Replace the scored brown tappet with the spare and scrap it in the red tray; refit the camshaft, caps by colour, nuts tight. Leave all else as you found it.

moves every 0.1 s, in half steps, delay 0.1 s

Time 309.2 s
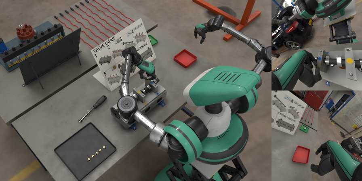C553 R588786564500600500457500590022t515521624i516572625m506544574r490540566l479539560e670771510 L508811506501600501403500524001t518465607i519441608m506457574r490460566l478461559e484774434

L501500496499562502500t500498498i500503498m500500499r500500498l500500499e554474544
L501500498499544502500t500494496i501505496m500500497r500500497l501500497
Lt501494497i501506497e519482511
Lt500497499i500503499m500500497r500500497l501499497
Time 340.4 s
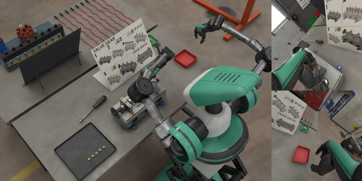C553 R588786564500600500457500590022t515521624i516572625m506544574r490540566l479539560e670771510 L508810505500600500599500512009t517470606i518436608m506456567r490459558l478460553e493744433

L498498499500606500500i500501500m500500505l501501505
L497498501501606498500r500500502
L499500502501606498500r500500502l501500504
L499500502501606498500r500500502l500500502e443526423
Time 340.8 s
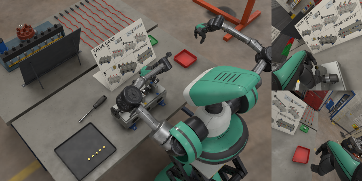C553 R588786564500600500457500590022t515521624i516572625m506544574r490540566l479539560e670771510 L508810506499600499578500438008t517470606i518437608m507457573r490459562l479461558e480746418

L497498501501604498500m500500501r500500502
L497498501501600496500r500500502
L499500504501598496500t500499501e470540459
L497500503501594498500r500501501
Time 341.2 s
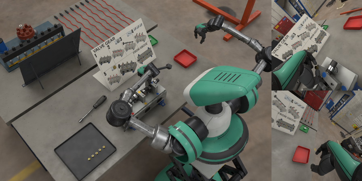C553 R588786564500600500457500590022t515521624i516572625m506544574r490540566l479539560e670771510 L508810506499600499513499401008t517470606i518437608m507457574r490459565l479461560e471753406

L499500504501592498500i500501500
L499502504500594496500t500495500i501505500r500500501e487586519
L499500504500598496500
L499502502499602497500t500498500i500505500
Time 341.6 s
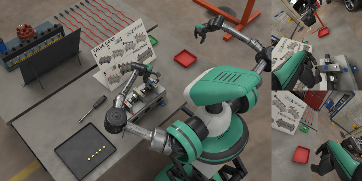C553 R588786564500600500457500591022t515521624i516572625m506544574r490540566l479539560e670771510 L508809506498600500454499411005t517468607i518438608m507457574r490460566l479461560e469763406

L504498501499604497500t500503499i500505500
L504500500499580497500i500505500
L504500500499538497500t500500499i500502499
L501500498t501495498i501503497m500500498r500500498l500499498
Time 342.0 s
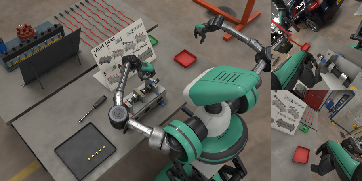C553 R588786565500600500457500591022t515521624i516572625m506544574r490540566l479539560e670771510 L508810507500600501407500464003t517469606i518444609m507457574r490460566l479461560e473773420

Lt501492497i501505496m500500497r500500497l501500497
Lm500500497r500500497l501499497
Lt500493498i501507497m500500497r500500497l501499497
L500500500500492500500m500500497r500500497
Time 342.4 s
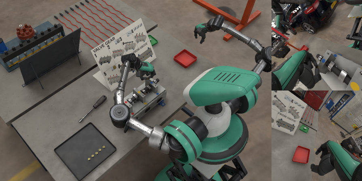C553 R588786564500600500457500590022t515521624i516572625m506544574r490540566l479539560e670771510 L508810507500600500406500465000t518465605i519444607m507457571r490460563l479460556e474773420

L498500499500460500500t500494498m500500497r500500497l500500498e484488468
L496500499499430502500i501506497m500500497r500500497l500500498
L497500497500416500500m500500497l500500498
L499500497500412500500t501495498i501505497m500500497r500499497l500499498
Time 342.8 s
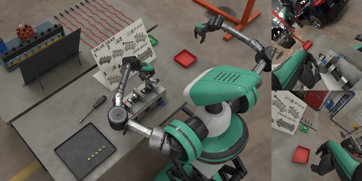C553 R588786564500600500457500590022t515521624i516572625m506544574r490540566l479539560e670771510 L508810507499600500424499435000t517465606i519444608m507457567r490460559l479460554e469770411

L499500497500412500500m500500497l500499498e491452456
L499500497502412501500i501506497m500499498
L501500496502412501500i501505497m500499498r499499499l500499499
L501500496500412500500
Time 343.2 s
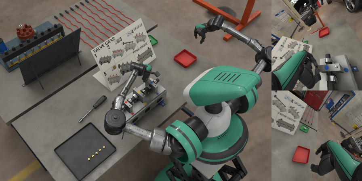C553 R588786564500600500457500590022t515521624i516572625m506544574r490540566l479539560e670771510 L507810506500600500478500402000t517465606i519444608m507456564r490459557l479459551e469760405

L503500497500412500500
L503500497499412502500m500499499r500499499
L505500498499412502500e532462551
L505500498499412502500
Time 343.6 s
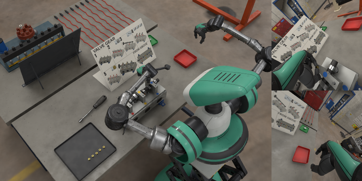C553 R588786564500600500457500590022t515521624i516572625m506544574r490540566l479539560e670771510 L507810506501600500542500409001t517465606i519444608m507455562r490458556l478458551e473753411

L505500498499412502500
L504500500499412502500e547484569
L504500500499414504500
L504500500499414504500
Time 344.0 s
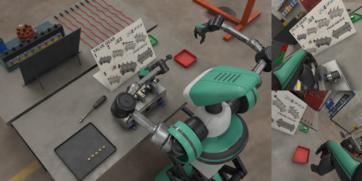C553 R588786564500600500457500590022t515521624i516572625m506544574r490540566l479539560e670771510 L507809505501600501588500453001t517465606i519444608m507455562r490457556l478458551e482749424

L504500500497412501500e555502565
L504500500498412499500e559498560
L504500500499412502500e564488552
L504500501499412502500e562494547
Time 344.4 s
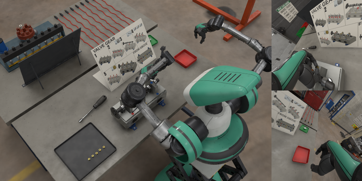C553 R588786564500600500457500591022t515521624i516572625m506544574r490540566l479539560e670771510 L508810505500600500599500515000t517465606i519444608m507455562r490457556l478458551e494749436

L504498501500412500500
L504500501500420500500
L502500501500452500500e525514524
hold
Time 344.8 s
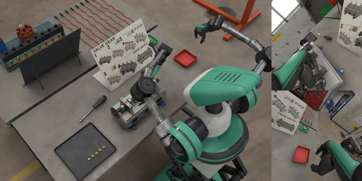C553 R588786564500600500457500591022t515521624i516572625m506544574r490540566l479539560e670771510 L509810505500600500573500568000t517465606i519444608m507455562r490457556l478458551e502752443

L502498501500498500500
hold
hold
L500496500
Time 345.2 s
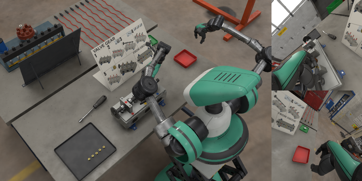C553 R588786564500600500457500590022t515521624i516572625m506544574r490540566l479539560e670771510 L509810505500600500572500570000t517465606i519444608m507455562r490457556l478458551e502751443

L500492500
L500484500e507486498
L500478500e511482500
L496474494e505478493
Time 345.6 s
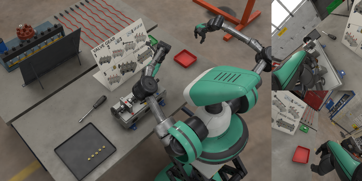C553 R588786564500600500457500591022t515521624i516572625m506544574r490540566l479539560e670771510 L509807505500600500572500570000t517465606i519444608m507455562r490457556l478458551e503749443

L489470483500502500500e494468481
L472476462500508500500e479452460
L456486441498518499500e459450440
L443492425498528499500e438458419
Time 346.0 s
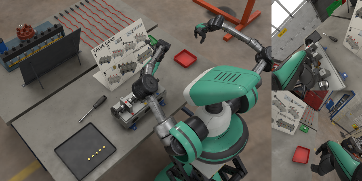C553 R588786565500600500457500590022t515521624i516572625m506544574r490540566l479539560e670771510 L505802499499600500575500566000t517465606i519444608m507455562r490457556l478458551e499740435

L437494417500536500500e440454403
L434498413500538500500e450454394
L437498412498540499500e451470390
L437498412498540499500e449490385
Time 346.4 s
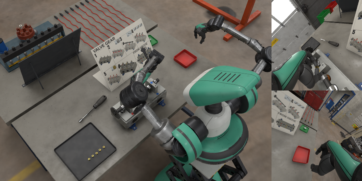C553 R588786564500600500457500590022t515521624i516572625m506544574r490540566l479539560e670771510 L492802484500600501588500548000t517465606i519444608m507455562r490457556l478458551e489733418

L436500414498538499500e443514378
L436500414498538499500
L434500413499540502500
L436500414500540500500e466562357
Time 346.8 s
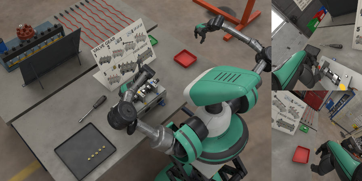C553 R588786564500600500457500590022t515521624i516572625m506544574r490540566l479539560e670771510 L477801464500600500599500516000t517465606i519444608m507455562r490457556l478458551e475737384

L438498415500538500500e473592360
L437500417500538500500e485616362
L435502416499540502500e507624366
L435502416499540502500e528622380
